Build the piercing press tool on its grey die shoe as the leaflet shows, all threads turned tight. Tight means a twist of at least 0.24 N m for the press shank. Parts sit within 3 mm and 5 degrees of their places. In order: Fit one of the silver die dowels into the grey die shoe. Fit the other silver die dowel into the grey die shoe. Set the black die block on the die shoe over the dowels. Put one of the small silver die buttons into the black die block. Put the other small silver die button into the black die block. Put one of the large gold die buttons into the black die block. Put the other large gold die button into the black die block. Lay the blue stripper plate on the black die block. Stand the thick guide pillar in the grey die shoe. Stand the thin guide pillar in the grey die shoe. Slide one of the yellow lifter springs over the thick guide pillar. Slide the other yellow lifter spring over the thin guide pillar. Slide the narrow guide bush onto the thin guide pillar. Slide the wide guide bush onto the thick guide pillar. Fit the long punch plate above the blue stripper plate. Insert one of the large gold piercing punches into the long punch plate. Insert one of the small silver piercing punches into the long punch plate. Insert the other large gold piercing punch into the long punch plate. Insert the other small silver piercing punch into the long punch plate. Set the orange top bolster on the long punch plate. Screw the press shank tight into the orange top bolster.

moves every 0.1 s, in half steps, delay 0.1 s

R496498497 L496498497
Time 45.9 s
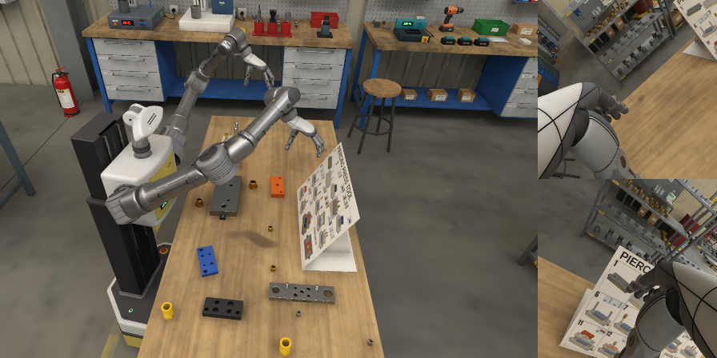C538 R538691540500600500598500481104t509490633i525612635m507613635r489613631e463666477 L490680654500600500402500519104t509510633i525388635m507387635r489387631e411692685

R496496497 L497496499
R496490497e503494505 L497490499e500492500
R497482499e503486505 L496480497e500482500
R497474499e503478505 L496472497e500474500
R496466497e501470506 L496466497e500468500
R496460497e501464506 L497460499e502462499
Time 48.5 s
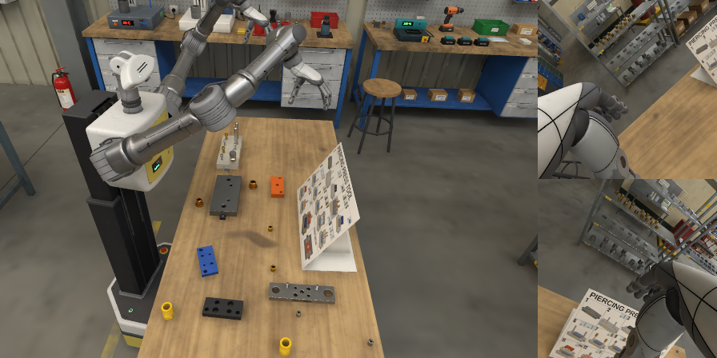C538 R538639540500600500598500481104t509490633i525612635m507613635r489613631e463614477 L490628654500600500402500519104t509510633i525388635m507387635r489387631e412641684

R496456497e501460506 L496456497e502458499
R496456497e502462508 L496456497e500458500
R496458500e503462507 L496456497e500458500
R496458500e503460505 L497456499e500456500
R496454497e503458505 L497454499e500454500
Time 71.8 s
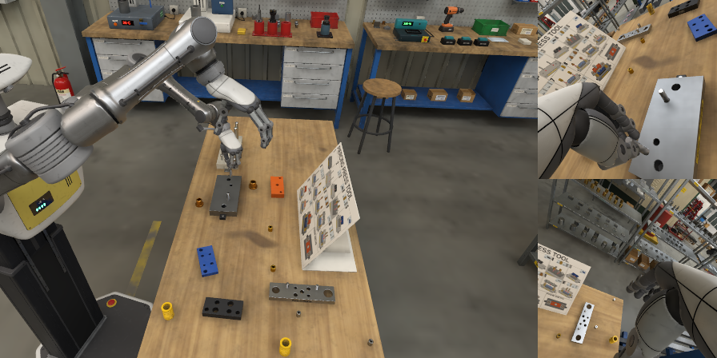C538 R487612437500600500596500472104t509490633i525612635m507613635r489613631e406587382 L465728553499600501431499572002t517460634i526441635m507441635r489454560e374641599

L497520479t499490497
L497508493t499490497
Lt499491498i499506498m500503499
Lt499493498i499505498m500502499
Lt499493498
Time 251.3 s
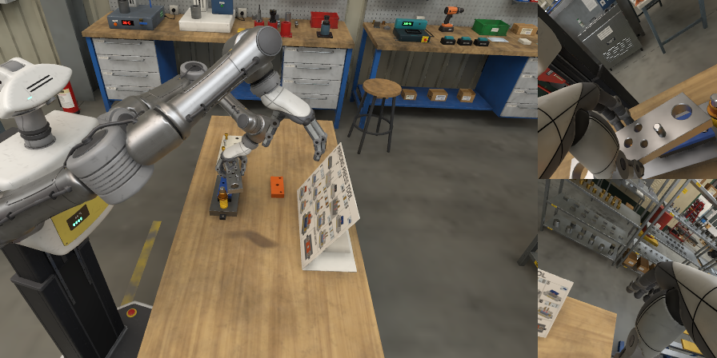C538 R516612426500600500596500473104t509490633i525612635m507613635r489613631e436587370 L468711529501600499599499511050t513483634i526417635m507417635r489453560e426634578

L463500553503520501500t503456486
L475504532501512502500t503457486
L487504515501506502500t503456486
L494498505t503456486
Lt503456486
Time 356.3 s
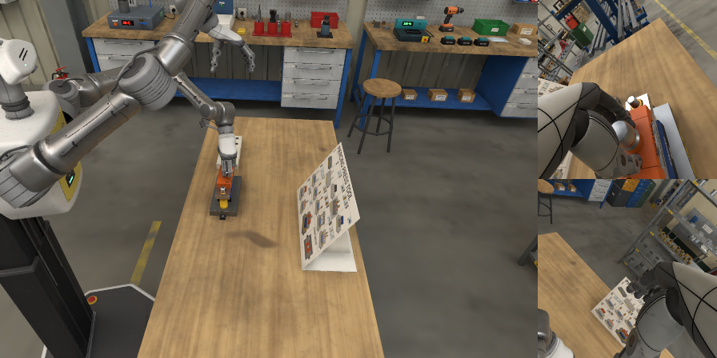C538 R471612537500600500597500524104t509490633i525612635m507613635r489613631e430587449 L462719539499600501458498591036t514475634i526423635m506422635r489455565e385638606

L495498494498432496500t500501500i500499500m501500500r500501505
L494498492498438496500t500501500r500501504
L495498494499430498500r500501503
L497500495499418498500
L499500494501406497500
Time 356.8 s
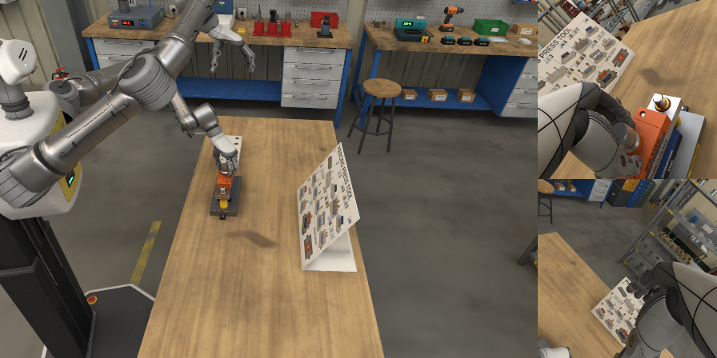C538 R471612537500600500597500524104t509490633i525612635m507613635r489613631e430588449 L462719539499600500411499546037t514476634i526422635m507422635r489457571e378643610

L499498494501398497500e522570481
L502496495500410496500
L501498493501432497500
L498498496502462499500
hold
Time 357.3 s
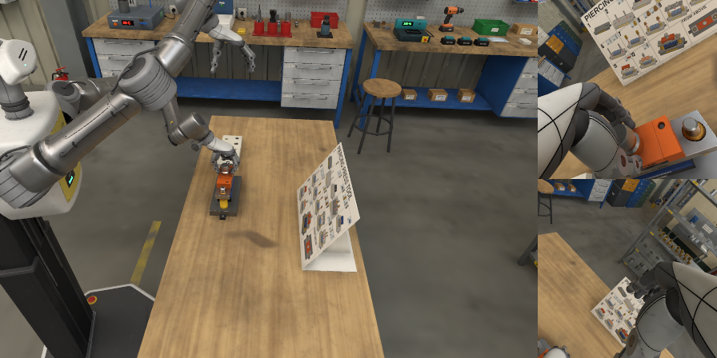C538 R472612537500600500597500524104t509490633i525612635m507613635r489613631e430588449 L462719538500600499402500481037t514476634i526422635m507422635r489457571e383655606

hold
L498498496502498499500
hold
hold
L498498496500502500500i500501500m500501500
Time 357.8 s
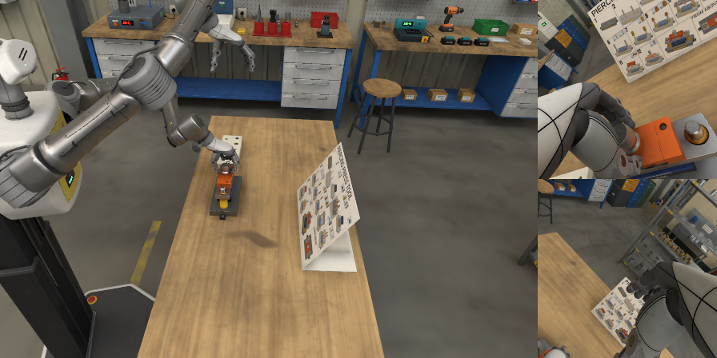C538 R471612537500600500597500524104t509490633i525612635m507613635r489613631e430587449 L462719538501600500403500478037t514476634i526422635m507422635r489457571e384656605

Lt501496500i500505500m500505500
L496498497
L498498496500502500500i500505500m500505500
Lt500498501i500505500m500505500
L498498496503504501500t500498501m500501500
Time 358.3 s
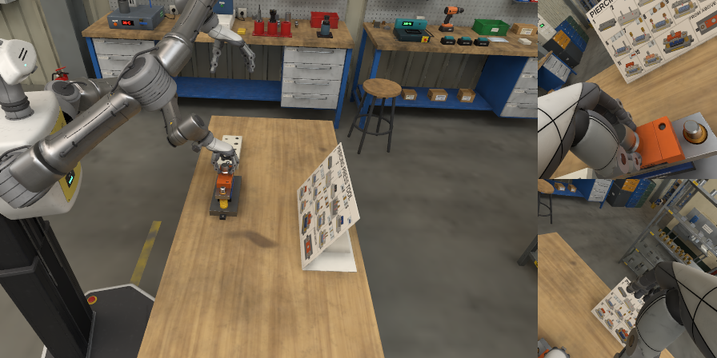C538 R471612537500600500597500524104t509490633i525612635m507613635r489613631e430588449 L462719538500600499402500479028t515472634i526429635m507428636r489457571e384656605

L496498497502522499500t500498499i500501499m500502499e491486509
L496500497500544500500t501490497i499504499m499505498r500500498
L496498500500570500500t501483495i499507498m499509497r500500497
L496498500498590501500t501482495i499509498m500510497r500500497
L497498499498594501500t501482495i499510497m500511496r500500497e492432511
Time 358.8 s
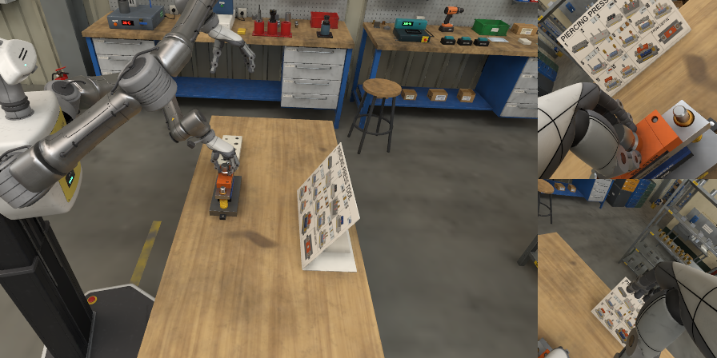C538 R471612537500600500597500524104t509490633i525612635m507613635r489613631e430587449 L462719538500600501404499527024t515469633i526430635m506428635r489457568e379649609

L497498499498590501500t501483495i498510497r500500497
L498498501497576499500t501483495r500500497
L501496502499564498500t501483495r500500497
L501496502500558500500t501483495r500499497
L501496502500556500500t501483495r500499497
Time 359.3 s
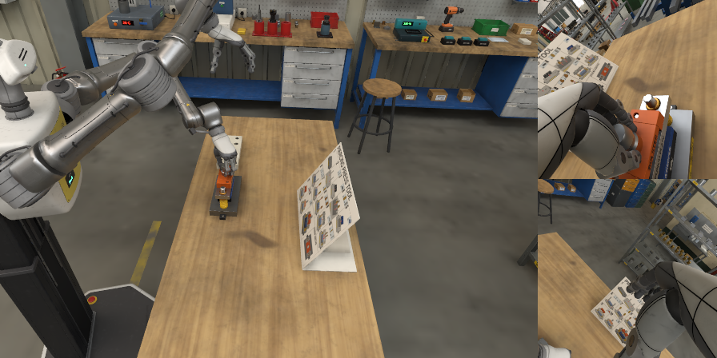C538 R471612537500600500597500524104t509490633i525612635m507613635r489613631e430588449 L462719539500600500442500582023t515469633i526430635m506429635r489456563e384631606

L501496502500564500500t500483495
L502496499500576500500t500483495r500499498
L502496499501590502500t500483495
L502496499501598502500t500483495r499498499e562554445
L502496499500602500500t500484495e574538429
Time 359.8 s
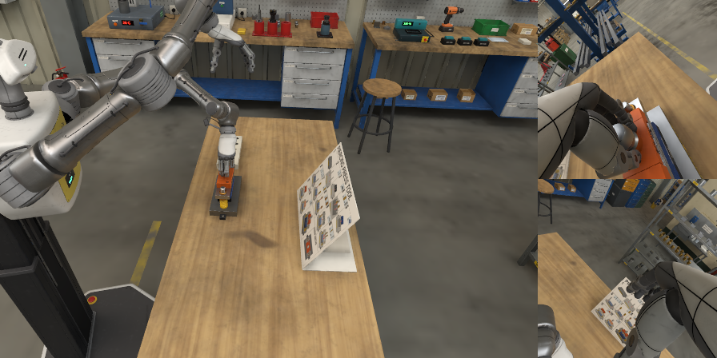C538 R471612538500600500597500524104t509490633i525612635m507613635r489613631e430588449 L462719539500600500511500599024t515469633i526430635m506428635r489454561e393643599

L504496498500604500500t500484495
L503496496501604502500t500484495
L501496497503600501500t500483495e569510409
L501496497503582501500t500483495
L501496497503560501500t500484495
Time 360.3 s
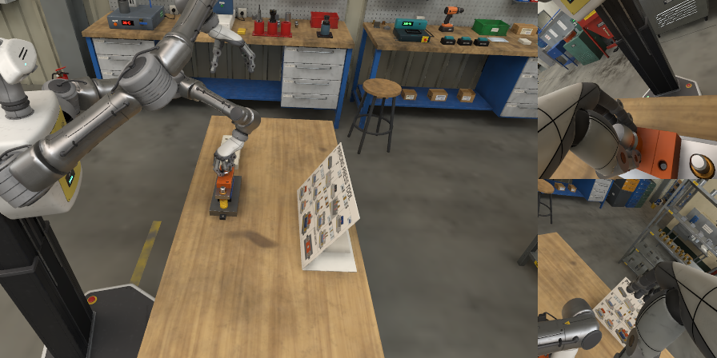C538 R471612537500600500597500524104t509490633i525612635m507613635r489613631e430587449 L462719539500600499584501554024t515469633i526430635m506428635r488453560e408647580

L501496497503532501500t500483495
Lt499484495
L498496496502502499500t499484495
Lt499484495
Lt499484495
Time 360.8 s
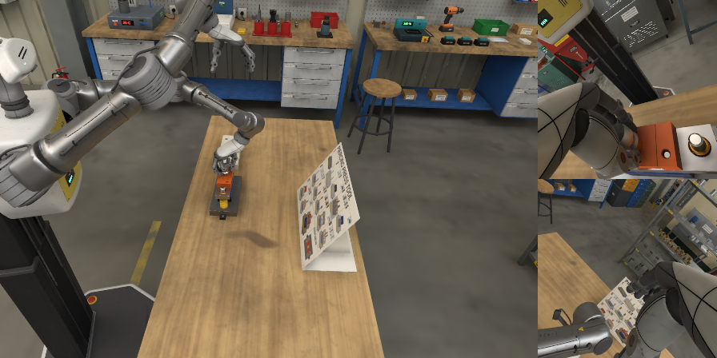C538 R471612537500600500597500524104t509490633i525612635m507613635r489613631e430587449 L462719539500600500591500542024t515469633i526430635m506428635r488453560e410647577

Lt499487497i499507498m500508497
Lt500496499i500502499m500503499
L500496496500496500500t500501500i500499500m500499500
L501496497500476500500
L499498498500454500500t500501500i499500500
L497498499502426499500t500501500i499500500m500499500e466498550
L495498498500402500500t500503500i500498500m500497500
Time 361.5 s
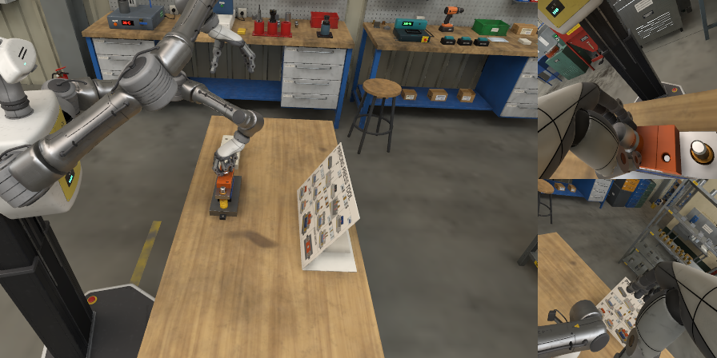C538 R472612537500600500597500524104t509490633i525612635m507613635r489613631e430587449 L462719539499600500579500562028t515471634i526427635m506426636r488453560e406647583

L496496500499392498500t499504500i500497500m500496500e436486580
L496496500499390498500
L496496497497390499500i500497500r500501503e433468568
L496496495496394497500r500501506
L498496496498404496500e455442535
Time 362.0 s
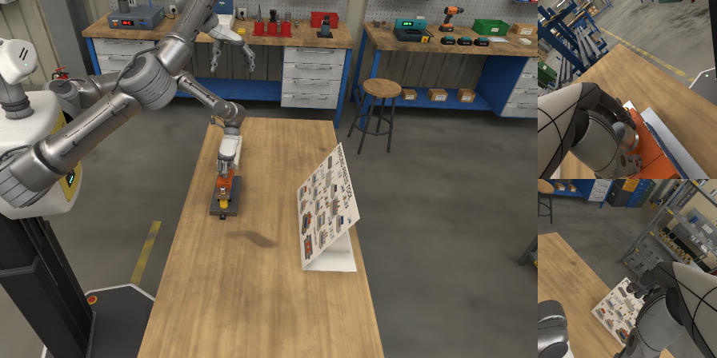C538 R471612538500600500597500524104t509490633i525612635m507613635r489613631e430587449 L462719539499600501492499600036t514475634i526423636m506423636r489454562e389639602

L498498496498418496500t500501501r501501506
L498496496499432498500r501502505
L496496495499442498500e485482510
L493498495499444498500r500501502
L492500493499438498500
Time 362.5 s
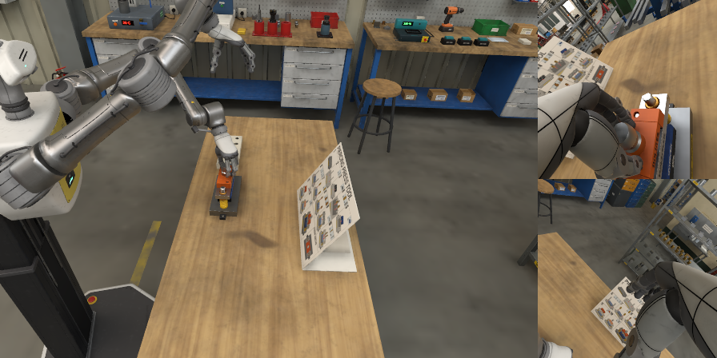C538 R471612537500600500597500524104t509490633i525612635m507613635r489613631e430588449 L462719539499600501436499576037t514476634i526422636m506422636r489456570e384628605

L496500495499422498500
L500498496500408496500
L502496495500416496500
L499496494500434496500e521540483
L499498494501462497500
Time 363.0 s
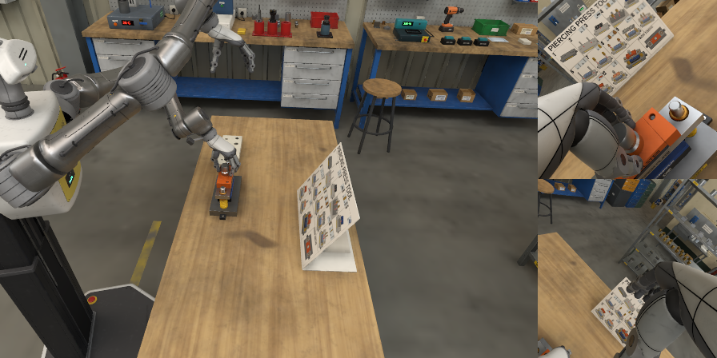C538 R471612537500600500597500524104t509490633i525612635m507613635r489613631e430587449 L462719539500600499401500512037t514476635i526422636m506422636r489457571e381647608

hold
hold
hold
L497498499
hold
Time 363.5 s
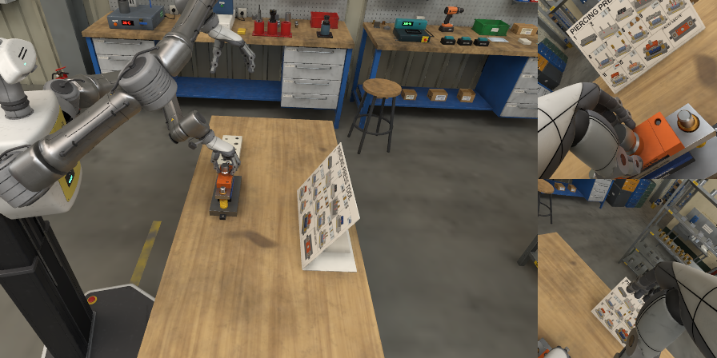C538 R471612537500600500597500524104t509490633i525612635m507613635r489613631e430587449 L462719538501600500400501501037t514476635i526422636m506422636r489457571e382648607

hold
L496500497
hold
hold
hold
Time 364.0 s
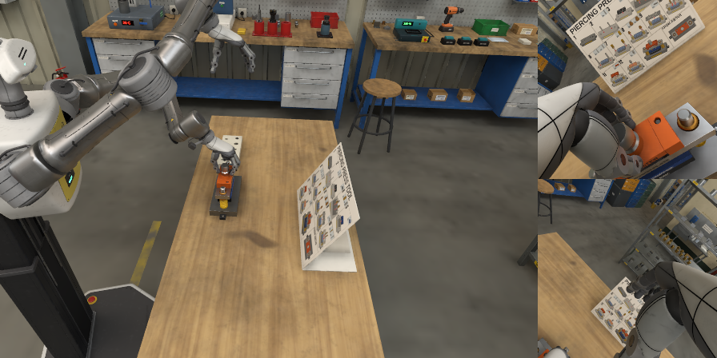C538 R471612537500600500597500524104t509490633i525612635m507613635r489613631e430587449 L462719538501600500400501501037t514476635i526422636m506422636r489457571e382648607

hold
Lt501496500i499504500m501503500
Lt501494500i499505500m501505500
Lt501494500i500506500m500505500
L498498496500502500500t501495500i500505500m500506500
Lt500496499i500501499m500502499
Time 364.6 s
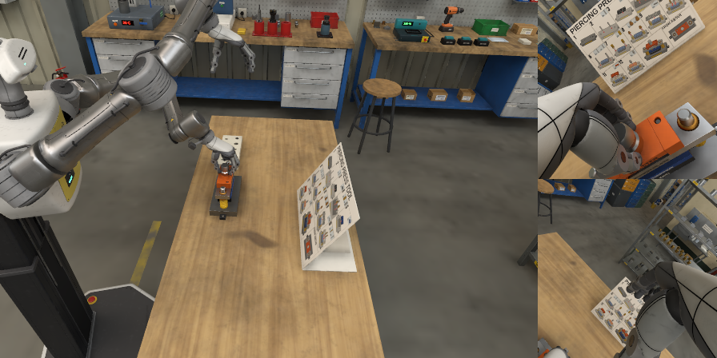C538 R471612537500600500597500524104t509490633i525612635m507613635r489613631e430587449 L462719538501600500400501501028t515471635i526427636m507427636r489457571e382648607

L498498496500506500500t501490497i499503499m500504498r500500498
L498498496500524500500t501485495i499506498m500506497r500500497
L499498498500546500500t501484495i499507498r500500497
L497498499501572502500t501484496m500507498r500500497
L496498497501592502500t501485496i499507499r500500497
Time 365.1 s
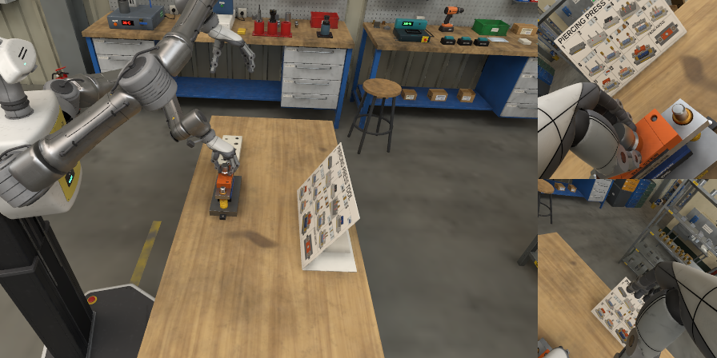C538 R471612537500600500597500524104t509490633i525612635m507613635r489613631e430587449 L462720538500600500403500525025t515469634i525429635m507428635r489457568e379643609

L497498499500584500500t501485496r500500497e524410480
L499496498497568499500t501486496m500508497r500499497
L500496500500556500500t501485496i499507498r500499497e539428461
L500496500502548499500t501485496r500499497
L500498500502554499500t501485496
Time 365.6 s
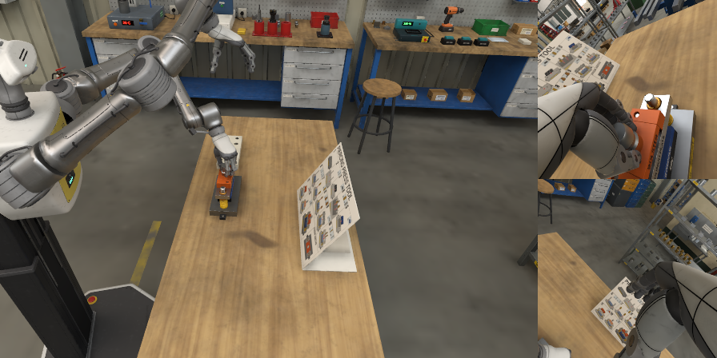C538 R471612537500600500597500524104t509490633i525612635m507613635r489613631e430588449 L462720539500600500440500580025t515469634i526429635m507428635r489456563e385625603

L500498500501566502500t501486496r500499498
L499498498499584503500t501485496
L499496498499600503500t500486496r500498499e552570460
L499496498501608502500t500486497
L500496496501612502500t500487497i498509498e579540420
